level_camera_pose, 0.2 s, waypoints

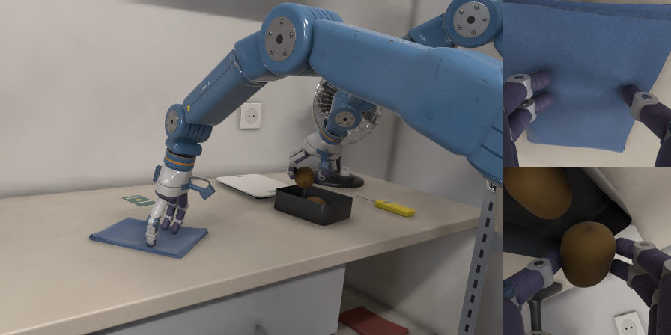R 161 270 1211, -24 79 56, -97 -22 -12, 44, tips 0 -31 145, 12 32 146, -12 29 147. L -154 353 938, -19 98 9, -27 3 -96, 66, tips 0 42 145, 12 -41 146, -12 -41 146. Camera 372, 2 21 98, 100 -8 0
R540567553476579556403478488044t500500500i500500500m500500500 L462588485481598509473503404066t500500500i500500500m500500500

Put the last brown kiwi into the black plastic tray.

R545568557484577561403478503030t500508498i500493499m500494499 L462589485481598509473503404067i500499501
